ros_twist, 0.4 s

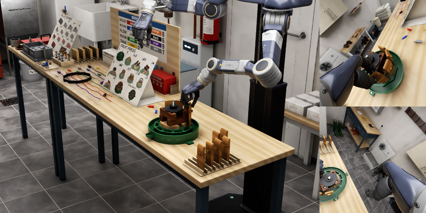R 500 -212 433, 0 0 -100, 86 50 0, 28, tips 15 17 125, 15 77 125, 6 44 74, -10 40 66, -21 39 60. L 368 -26 157, -5 -7 -100, -76 65 -1, 7, tips 15 -36 124, 24 -58 125, 6 -57 125, -10 -43 55, -22 -42 51. Base. Camera 1618 1647 979, -50 -78 -37, -84 54 -1

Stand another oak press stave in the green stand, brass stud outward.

right_twist: {linear: {x: 0.000, y: 0.000, z: 0.000}, angular: {x: 0.00, y: 0.00, z: 0.00}}
right_gripper: {position: 0.028}
right_thumb: {thumb_x: 0.000, thumb_y: 0.000, thumb_z: 0.000}
right_index: {index_x: 0.000, index_y: 0.000, index_z: 0.000}
right_middle: {middle_x: 0.000, middle_y: 0.000, middle_z: 0.000}
right_ring: {ring_x: 0.000, ring_y: 0.000, ring_z: 0.000}
right_little: {little_x: 0.000, little_y: 0.000, little_z: 0.000}
left_twist: {linear: {x: -0.012, y: -0.013, z: -0.018}, angular: {x: 0.10, y: -0.06, z: 0.00}}
left_gripper: {position: 0.000}
left_thumb: {thumb_x: 0.000, thumb_y: 0.000, thumb_z: 0.000}
left_index: {index_x: 0.000, index_y: 0.000, index_z: 0.000}
left_middle: {middle_x: 0.000, middle_y: 0.000, middle_z: 0.000}
left_ring: {ring_x: 0.000, ring_y: 0.000, ring_z: 0.000}
left_little: {little_x: 0.000, little_y: 0.000, little_z: 0.000}
cmd_vel: {linear: {x: 0.000, y: 0.000}, angular: {z: 0.000}}
